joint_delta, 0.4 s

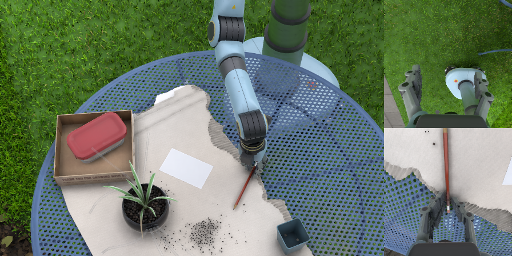R joints 35 20 62 22 -93 38, 557 -407 746, 6 7 -100, -73 -67 -9, 17. L joints 24 0 85 0 -106 0, 501 241 752, 0 0 -100, 0 -100 0, 104. Torso joints 427. Camera 1200 -826 2207, -49 18 -85, 36 93 -1

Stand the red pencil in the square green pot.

R504495481490513495499 L501500498500501500500
